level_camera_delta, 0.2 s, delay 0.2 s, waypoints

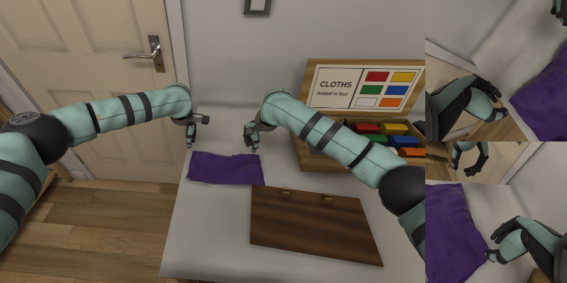R 121 488 435, 5 97 -23, -32 23 92, 22, tips 13 22 104, 17 56 105, 3 57 105. L -82 494 462, -4 95 -31, -9 -31 -95, 22, tips 13 -22 104, 18 -57 105, 3 -56 105. Base. Head 5 38. Camera 565, -1 73 68, 100 1 0

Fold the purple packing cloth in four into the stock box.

R483493487509472505499t500499500i500501501m500500500 L479488483504500499501t500500500i500500500m500500500 B500500500 E501498
